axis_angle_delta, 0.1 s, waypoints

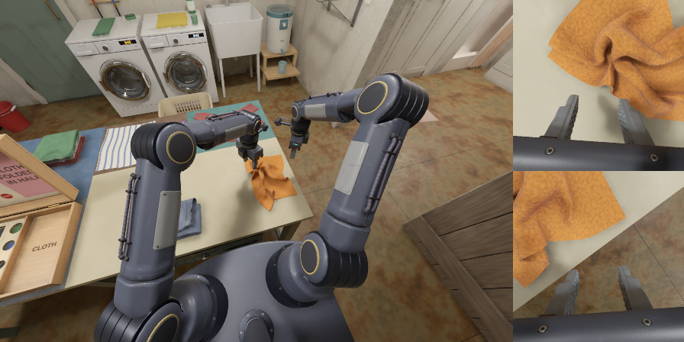R 511 -329 923, 0 0 -100, 84 -54 0, 46. L 507 -127 919, 0 0 -100, -89 -45 0, 46. Base. Head -16 56. Camera 42 -22 1556, 54 -16 -83, -28 -96 0

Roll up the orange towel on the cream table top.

right position: 3.0 2.8 -0.6; rotation: 0.00 0.00 1.00 17.8
left position: 4.0 -0.3 -0.4; rotation: 0.00 0.00 -1.00 18.4
base: 0.0 0.0 0.0
